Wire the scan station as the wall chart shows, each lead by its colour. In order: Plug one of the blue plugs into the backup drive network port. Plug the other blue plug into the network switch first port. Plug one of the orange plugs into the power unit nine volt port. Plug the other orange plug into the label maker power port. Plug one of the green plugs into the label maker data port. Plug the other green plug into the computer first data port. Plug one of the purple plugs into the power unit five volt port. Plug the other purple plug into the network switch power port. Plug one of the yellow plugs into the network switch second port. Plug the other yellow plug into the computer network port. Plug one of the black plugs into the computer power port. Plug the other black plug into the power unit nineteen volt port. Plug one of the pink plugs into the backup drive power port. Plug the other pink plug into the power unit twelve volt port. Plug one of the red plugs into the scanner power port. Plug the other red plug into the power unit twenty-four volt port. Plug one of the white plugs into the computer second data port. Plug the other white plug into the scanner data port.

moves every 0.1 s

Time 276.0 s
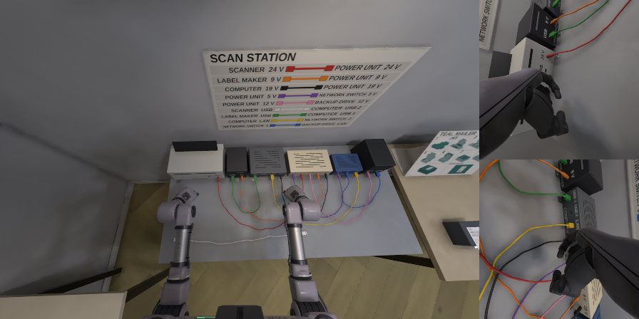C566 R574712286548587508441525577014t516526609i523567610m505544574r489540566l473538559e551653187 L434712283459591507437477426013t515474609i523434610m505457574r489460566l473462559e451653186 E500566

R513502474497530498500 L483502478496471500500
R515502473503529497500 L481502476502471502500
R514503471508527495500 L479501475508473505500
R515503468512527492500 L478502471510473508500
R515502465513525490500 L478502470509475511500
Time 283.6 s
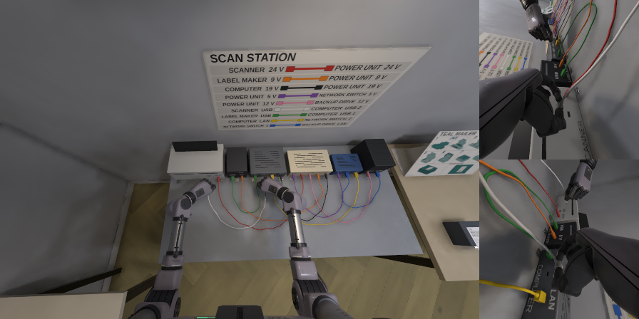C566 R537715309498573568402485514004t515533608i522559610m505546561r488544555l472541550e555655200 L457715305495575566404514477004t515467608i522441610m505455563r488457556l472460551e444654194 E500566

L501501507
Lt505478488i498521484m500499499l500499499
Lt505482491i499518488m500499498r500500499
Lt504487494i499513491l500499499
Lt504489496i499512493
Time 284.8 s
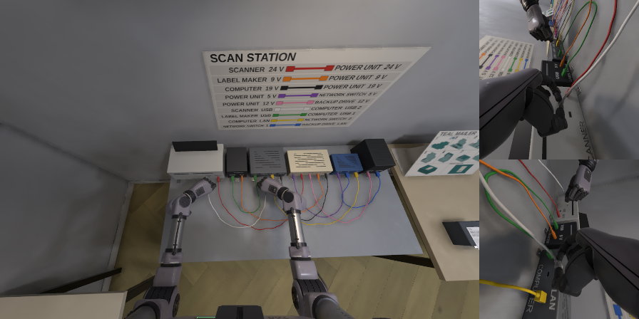C566 R537715309498574568402485514004t515533608i522559610m505546562r488544556l472541551e555655200 L457715307497573568403515480005t516468608i522441610m505454562r488457555l472459550e442654196 E500566

hold
hold
hold
R500506501500499500500 L500509500499502500500
R500513502500498499500 L500518501499503500500
R500518504500498499500 L500522504499503501500
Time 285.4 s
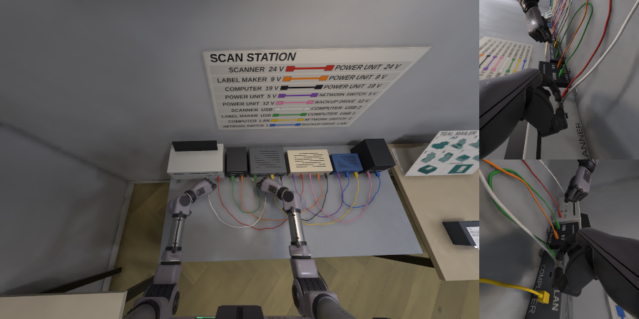C566 R537718310498574568402486513004t515533608i522559610m505546562r488544556l472541551e555655202 L458719307498574567403515482005t516468608i522441610m505454562r488457555l472459550e442655198 E500566

R499517504500498500500 L500519507499503501500t502488495i499513492r500500501l500501501
R500516505500498500500 L500515508i499512492
R500512507500498500500 L499508509i499513492
R499508508 Li499512492
R499504507500499500500 L500501502t502489496i499512493
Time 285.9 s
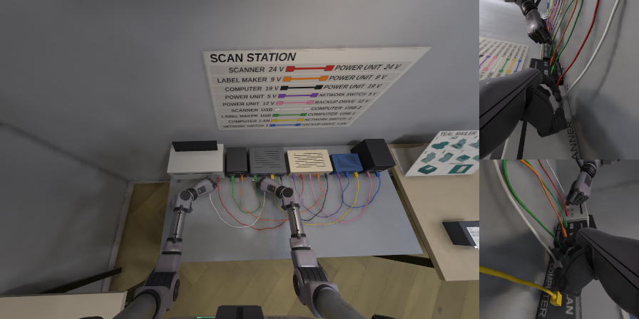C566 R536725313496573568401486510004t515533608i522559610m505546562r488544556l472541551e557654208 L458725311500574567402514484005t516468608i522441609m505454562r488457556l472460551e441655205 E500566

R499501504
hold
R500500500
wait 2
R500500504 L500500504
R500500508 L499500508
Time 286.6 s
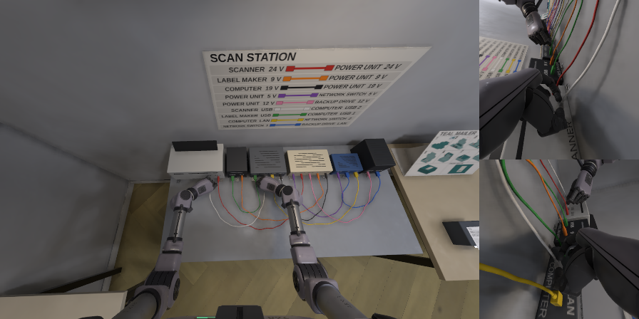C566 R536725315496574568401486509004t515533608i522559610m505546562r488544556l472541551e557654211 L458725311500574567402514484005t516468608i522442609m505454562r488457556l472460551e441654206 E500566

R500499509 L499499509
R501498507t503511496i499487492r500499500 L499499507
R501498507t503513494i499485490m500499500 L500499506t501488495i499513492
R500498508t504516493i499483489 L500498507t502485493i499515490
Rt503519491i498481487 Lt502482491i499517488
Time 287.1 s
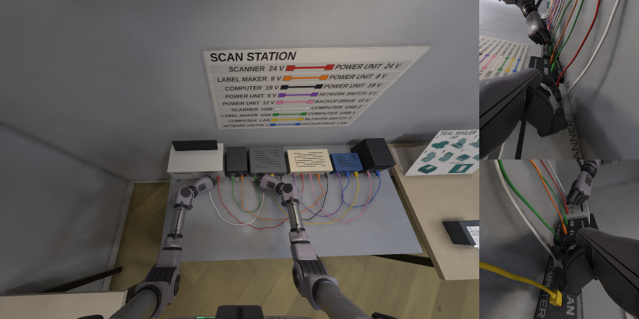C566 R536725316495574567401486509004t516532608i522558609m505545562r488543556l472541551e557654213 L457725313500575566402514484005t516468608i522442609m505454562r488457556l472460551e441654208 E500566

Rt503521489i498479485 Lt503480490i499519487
Rt504523487i499477483 Lt503478489i498521485
Rt504524487i498477482 Lt504476487i498522483
hold
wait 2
R501497509 L500498508501500500500
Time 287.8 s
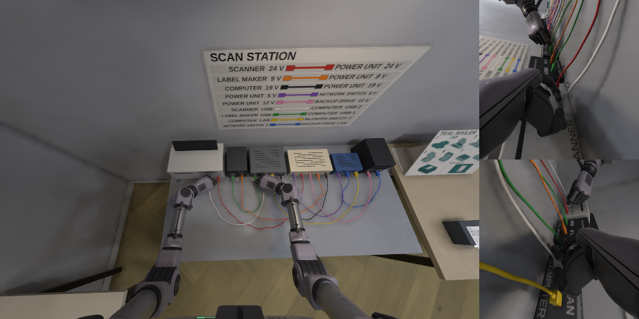C566 R536725316496574567401486509004t516532608i522559609m505545562r488543556l472541551e557654213 L457725313500575566402514484004t516468608i522442609m505454562r488457556l472460551e441654208 E500566

R501497512 L499497511502500500500
R501496514 L499497513503500500500
R502496516 L499496515
R502495517 L499496516503500500500
R502495519 L499495518
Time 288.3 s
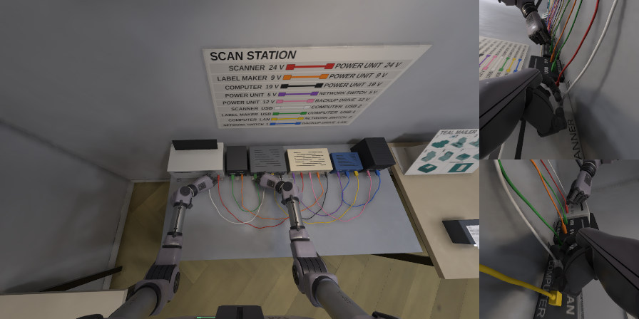C566 R536725318495574567401486509004t516532608i522559609m505545562r488543556l472541551e557653216 L457725315500573568402514485004t516468608i522442608m505454562r488457556l472460551e440654210 E500566

L499495517503500501500
Rt503524486i498477484
hold
hold
R502497512 L500496510
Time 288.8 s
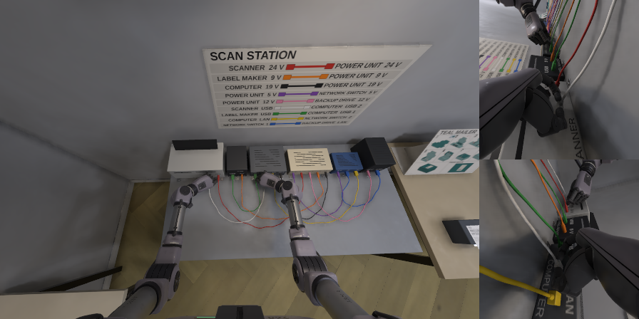C566 R536725318495574567401486509004t516532608i522559609m505545562r488543556l472541551e557653216 L457725316500572569402514485004t516468608i522442608m505454562r488457556l472460551e440654211 E500566

R502498508 L501497507
R502499504 L501499504
R502500502t503519490i499482488 L502499502t503481491i499517489
R502500502t501507497i500493496 Lt501493498i500506497
R502500503t500499500i500500499 L502500503t500501500i500500499
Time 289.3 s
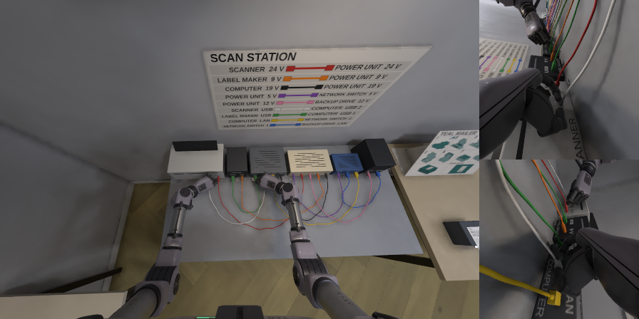C566 R536725317495574568401486509004t516532608i522559610m505545562r488543556l472541551e557654214 L457725315499572570402513485005t516468608i522442609m505454562r488457556l472460551e441654209 E500566

Ri500501500 Li500499500
Rt500498500 Lt500501500i500499500
Rt500498500i500501500 L501499503i500499500
R501499502t500496500i500502500 L501498502t500501499i500498500
R502491499 L501494500
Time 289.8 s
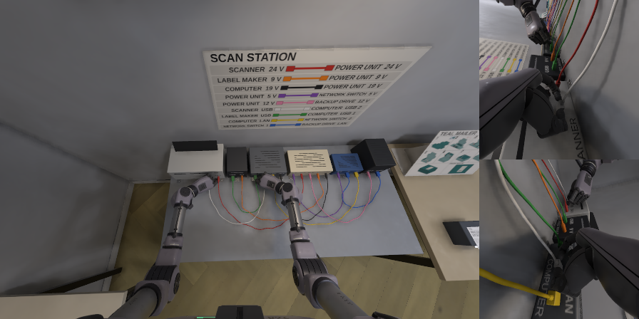C566 R536725318496574568401486509007t517531607i522562610m505545562r488543556l472541551e557654214 L457725315499571570402514485009t516471608i522440608m505454562r488457556l472460551e441654209 E500566

R502482494t499495501 L501488496
R502474485 L501482490
R500472477t499500500i500501500m500499504r500498504l500498503 L501478484t500500501i500498501m500501505r500502504l500501504
R500475476t500502500m500499506r500499505l500499504 L500477481t500499501m500501506r500503506l501502505
R500481480m500500507r500499505l500499504 L501479479m500500506r500503507l501502506
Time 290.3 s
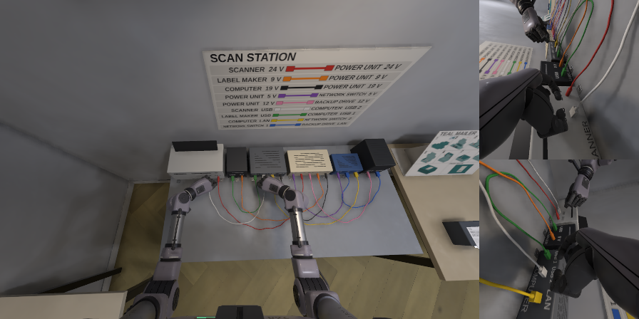C566 R537712309496574568401486509010t516528608i522563610m505544567r488541560l472540554e556655201 L458715309499572570402513485009t516471608i522437609m505456567r489459560l473462555e441655200 E500566

R500491489m500500506r500499506l500499504 L501484482i500499500m500500506r500501505l500501504
R500497497m500500505l500499504 L500489487m500501505r500500504l500500503
Rm500500504r500499504l500499503 L500494494m500501504
Rl500499502 L500498498l500500501
Rm500500501 Lr500500501
Lm500500501
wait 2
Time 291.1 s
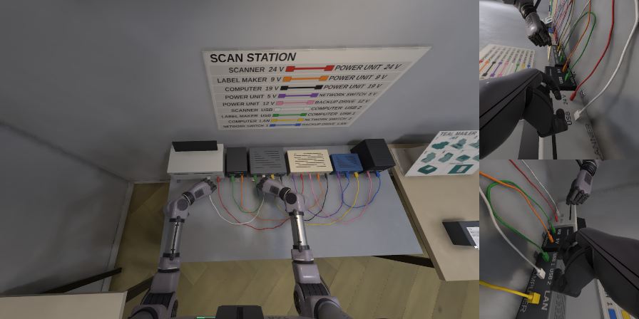C566 R537711307496573568401486509009t516529608i522563610m505544574r489540566l473538559e556655198 L458711304499572570402514485008t516470608i522437609m505456574r489460566l473462559e442654192 E500566

R506498492498504500500t500498500i501503500 L491497495496497499500t500503500i500497500
R513497484495508500500 L481494489492494498500
R522495478490513501500 L469491480488490497500
R528493479488517503500t500499500 L464489476485486496500
R535490481486521504500t500496500i501504500 L463487475484481495500t500504500i501496500
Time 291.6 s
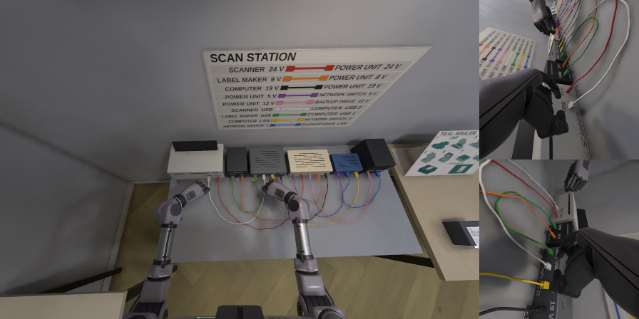C566 R544709301503580560404486523012t516527608i523566610m505544574r489540566l473538559e558654190 L449708298495580560405514474013t516473608i523434609m505456574r489460566l473462559e434652186 E500566

R539490480484524505500t500492501i501507500 L463486474484477493500t500508500i501493500
R539489480484526507500t500490500i501510500 L467487474485475492500t500510501i501490500
R537489480486526508500t500492500 L470488476487474492500
R534489480489526508500 L475489478489474492500t500504500
R532489479490527508500 L478490479491473492500
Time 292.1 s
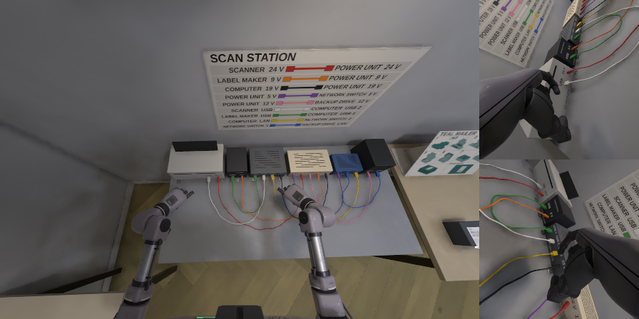C566 R565704288513594532428487568029t516516608i524577610m505544574r489540566l473538559e569651179 L430702283487594530429513430029t516483609i524423609m505456574r489460566l473462559e422647174 E500566

R527490478491528509500 L481490480492473492500
R525489478493529509500 L484491481493472491500
R523489478495529508500 L486491482495471491500
R521489477496529508500 L487492482496471492500
R519489477497529508500 L488492482497471492500
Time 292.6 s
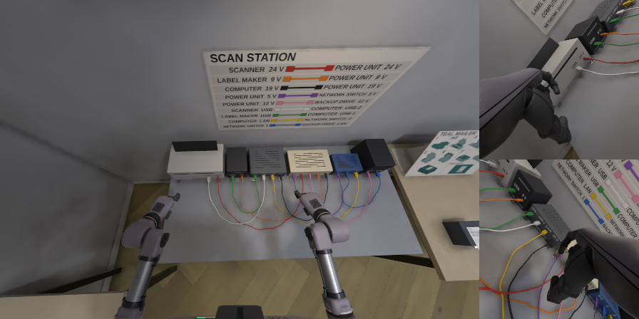C566 R577698276509599515472488595029t516516608i524577610m505544574r489540566l473538559e576645167 L422697273492599514473511404029t516484609i524423609m505456574r489460566l473462559e420641163 E500566

R518490477498528507500 L490493483498472493500
R515490479499526506500 L492494485499475494500
R512492482499523505500 L495495488499478495500
R508494487500517504500 L497497492500484496500
R506496491500512502500 L498498495500488497500
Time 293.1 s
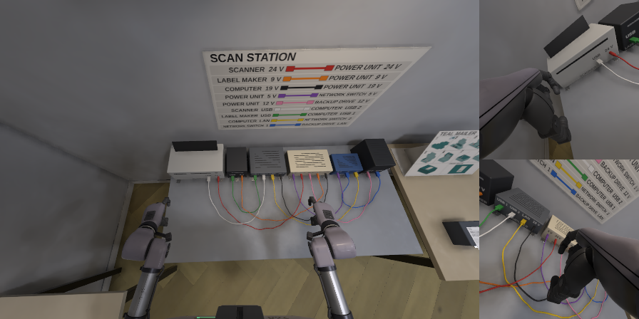C566 R584694267503599510512490599029t516516608i524577610m505544574r489540566l473538559e576639157 L418694266498599510512510401029t516484609i524423609m505456574r489460566l473462559e425639156 E500566

R503498495500506501500 L498499497500494499500
L499499499
hold
R500500500
hold
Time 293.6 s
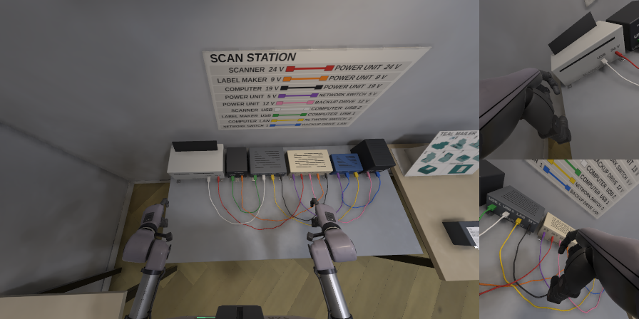C566 R585693265502599510519490598029t516516608i524577610m505544574r489540566l473538559e576639156 L418693265498600510520510402029t516484609i524423609m505456574r489460566l473462559e427639156 E500566

hold
hold
hold
hold
hold
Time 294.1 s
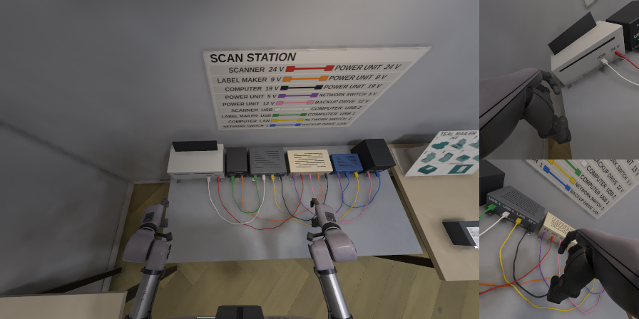C566 R585693265502599510519490598029t516516608i524577610m505544574r489540566l473538559e576639156 L418693265498600510520510402029t516484609i524423609m505456574r489460566l473462559e427639156 E500566

done
